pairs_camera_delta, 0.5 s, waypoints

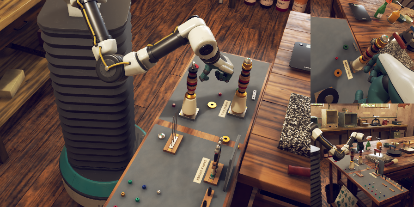R 203 -83 1342, -16 66 73, 93 -15 34, 27, tips 16 18 107, 16 76 108, 7 44 74, -10 40 66, -21 39 59. Base. Camera 1895, 1 -74 -67

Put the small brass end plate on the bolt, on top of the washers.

position x=+21 y=+19 z=+53 rotation rx=-7.5 ry=+23.4 rz=+23.6 grip=+1 thumb thumb_x=+0 thumb_y=+0 thumb_z=+0 index index_x=+0 index_y=+0 index_z=+0 middle middle_x=+0 middle_y=+0 middle_z=+0 ring ring_x=+0 ring_y=+0 ring_z=+0 little little_x=+0 little_y=-1 little_z=+0 | base forward=+0 left=+0 turn_left=+0.0
